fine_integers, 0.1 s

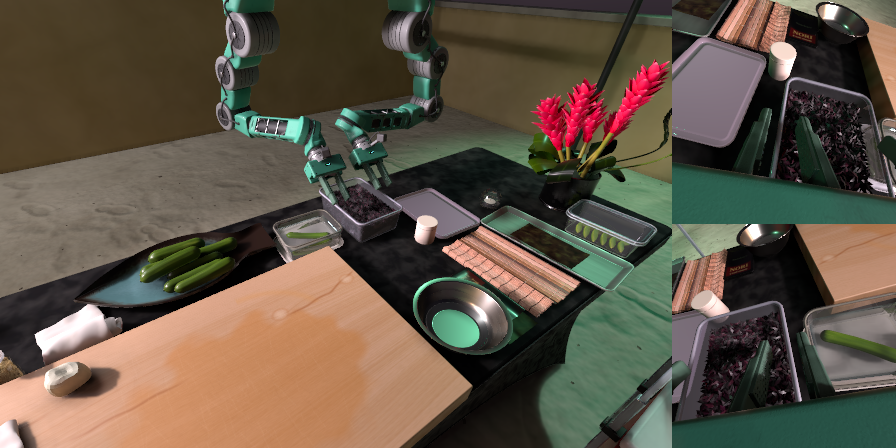R 341 -33 862, 74 31 -60, 39 -92 0, 33. L 279 115 861, 74 31 -60, 38 -92 0, 32. Base. Camera 1154 -207 1388, -79 15 -59, 18 98 1
34105,-3274,86155,-26120,-5261,-13099,3270,27936,11483,86090,-26132,-5146,-13049,3224,0,0,0

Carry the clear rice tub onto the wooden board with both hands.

34044,-3395,83833,-26121,-5228,-13021,3270,27872,11341,83792,-26136,-5145,-13061,3224,0,7,0
